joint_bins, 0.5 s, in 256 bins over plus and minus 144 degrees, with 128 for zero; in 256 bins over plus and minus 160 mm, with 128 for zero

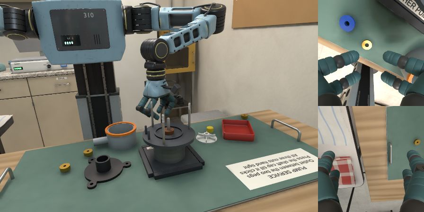R joints 111 54 -102 103 -77 93 138, 470 -234 243, 0 0 -100, 0 100 0, 112, tips 19 -66 131, 19 66 131, -19 66 131, -19 -66 131. L joints 89 71 -111 132 -106 74 10, 344 240 60, 1 0 -100, 60 -80 0, 31, tips 18 23 109, 19 -24 109, -19 -24 109, -19 23 109. Torso joints 745. Base. Camera 966 146 322, -93 15 -33, 17 98 -4

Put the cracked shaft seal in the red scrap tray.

128 128 128 128 128 128 128 255 128 128 128 128 128 128 128 128 128 128 128 128 136 122 134 119 141 136 123 70 128 128 128 128 128 128 128 128 128 128 128 128 128 128 128 128
